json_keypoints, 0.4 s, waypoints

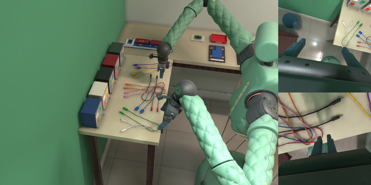R 609 -278 67, 0 -1 -100, -8 -100 1, 16. L 555 359 339, 42 0 -91, 0 -100 0, 110. Base. Camera 519 1299 1366, 11 -72 -68, -99 -16 1
{"right": {"points": [608.8, -276.9, 187.4, 609.9, -260.1, 67.3, 607.1, -295.7, 67.6]}, "left": {"points": [505.1, 359.5, 448.0, 555.3, 293.9, 339.4, 555.6, 423.9, 338.8]}, "base": [0.0, 0.0, 0.000]}

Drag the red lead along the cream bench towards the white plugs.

{"right": {"points": [604.1, -267.3, 156.6, 606.0, -249.9, 36.6, 602.9, -285.4, 36.7]}, "left": {"points": [504.4, 359.9, 448.5, 554.7, 294.3, 339.9, 555.0, 424.3, 339.4]}}
